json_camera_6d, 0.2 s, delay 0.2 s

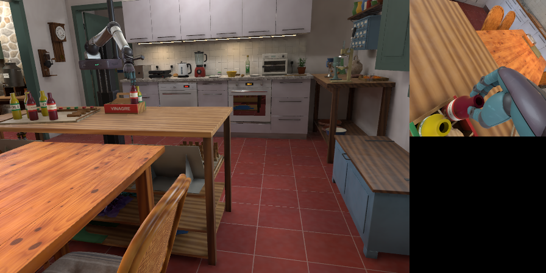R -499 -371 1958, 3 96 27, 28 26 -93, 15, tips 16 29 124, 24 58 125, 6 61 125, -10 43 56, -22 42 51. Base. Camera 1190, -4 -96 -27
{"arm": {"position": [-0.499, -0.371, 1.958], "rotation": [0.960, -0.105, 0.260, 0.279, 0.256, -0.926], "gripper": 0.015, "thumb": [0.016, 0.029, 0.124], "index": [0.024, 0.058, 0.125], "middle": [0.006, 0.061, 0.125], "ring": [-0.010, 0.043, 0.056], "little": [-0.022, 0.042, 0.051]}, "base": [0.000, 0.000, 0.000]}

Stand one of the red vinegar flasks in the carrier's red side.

{"arm": {"position": [-0.499, -0.360, 1.961], "rotation": [0.960, -0.105, 0.260, 0.278, 0.256, -0.926], "gripper": 0.001, "thumb": [0.019, 0.050, 0.117], "index": [0.021, 0.045, 0.120], "middle": [0.006, 0.050, 0.120], "ring": [-0.011, 0.042, 0.056], "little": [-0.022, 0.042, 0.051]}, "base": [0.000, 0.000, 0.000]}
